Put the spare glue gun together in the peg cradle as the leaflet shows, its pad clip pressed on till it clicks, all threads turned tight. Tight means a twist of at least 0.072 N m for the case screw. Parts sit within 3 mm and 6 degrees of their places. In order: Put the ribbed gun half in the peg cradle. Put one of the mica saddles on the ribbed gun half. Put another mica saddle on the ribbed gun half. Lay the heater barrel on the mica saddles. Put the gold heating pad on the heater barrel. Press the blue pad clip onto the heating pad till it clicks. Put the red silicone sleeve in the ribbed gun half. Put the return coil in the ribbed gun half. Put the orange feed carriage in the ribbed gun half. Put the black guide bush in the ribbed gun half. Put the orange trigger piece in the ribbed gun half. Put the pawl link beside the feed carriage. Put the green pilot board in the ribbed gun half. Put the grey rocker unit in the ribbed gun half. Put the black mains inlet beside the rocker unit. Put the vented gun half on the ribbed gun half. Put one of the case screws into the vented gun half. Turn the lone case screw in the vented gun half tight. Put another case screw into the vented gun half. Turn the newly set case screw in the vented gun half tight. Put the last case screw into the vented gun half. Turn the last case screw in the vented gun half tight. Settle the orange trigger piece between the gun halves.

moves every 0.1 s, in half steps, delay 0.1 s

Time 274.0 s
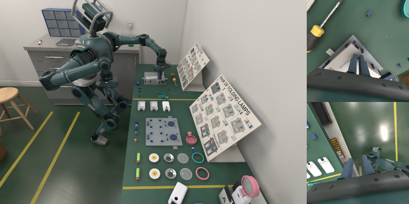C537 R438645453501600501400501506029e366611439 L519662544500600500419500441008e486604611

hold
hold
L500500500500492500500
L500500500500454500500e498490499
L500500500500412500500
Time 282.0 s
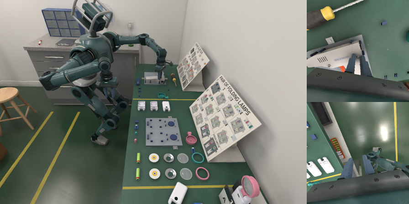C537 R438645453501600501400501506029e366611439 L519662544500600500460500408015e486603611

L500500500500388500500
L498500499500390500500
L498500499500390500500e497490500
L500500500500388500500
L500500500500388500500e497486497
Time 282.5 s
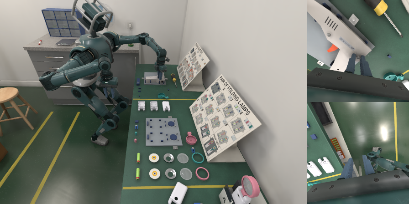C537 R438645453501600501400501506029e366611439 L519662544500600500559500419015e486601611

L500500500500388500500
L500500500500388500500
L500500500500390500500e498492496
L502500501500390500500
L500500500500390500500e497490497
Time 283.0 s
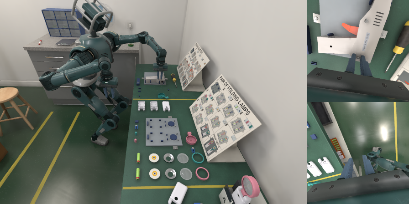C537 R438645453501600501400501506029e366611439 L519662544500600500599500510015e485598610

L500500500500390500500
L500500500500388500500e495486496
L500500500500388500500
L500500500500390500500
L500500500500390500500e495486496
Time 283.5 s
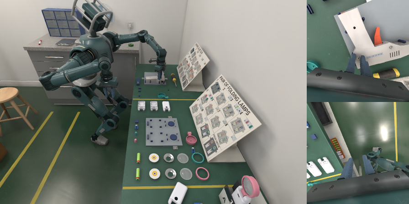C537 R438645453501600501400501506029e366611439 L519662544500600500542500591015e484595609

L500500500498388499500
L500500500498388499500
L502500501500390500500e494486495
L500500500500390500500
L498500499500388500500e492484491
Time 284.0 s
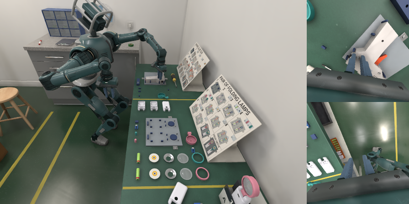C537 R438645453501600501400501506029e366611439 L519662544500600500442500582015e483592608

L500500500500388500500
L500500500500390500500
L500500500498390499500e492482494
L502500501498414499500
L500500500500458500500
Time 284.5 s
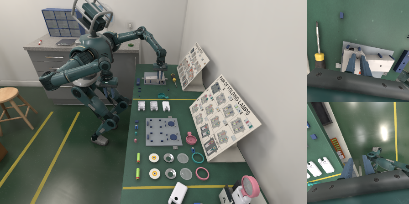C537 R438645453501600501400501506029e366611439 L519662544500600500400500493015e481588606

hold
hold
L500500500500502500485
hold
L500500500500500500500
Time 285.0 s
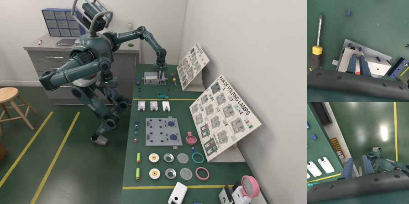C537 R438645453501600501400501506029e366611439 L519662544500600500401500484009e481587606

L500500500
L500500500500524500500
L500500500500570500500
L500500500500600500500e506512508
L500500500500608500500
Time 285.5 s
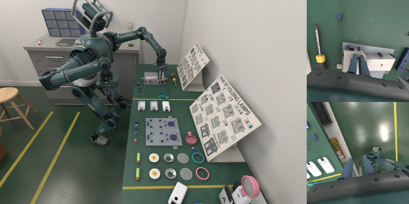C537 R438645453501600501400501506029e366611439 L519662544500600500402500517008e482589606

L500500500500610500500e505510507
L500500500500612500500
L500500500502612501500
L500500500502612501500e505514504
L500500500500612500500
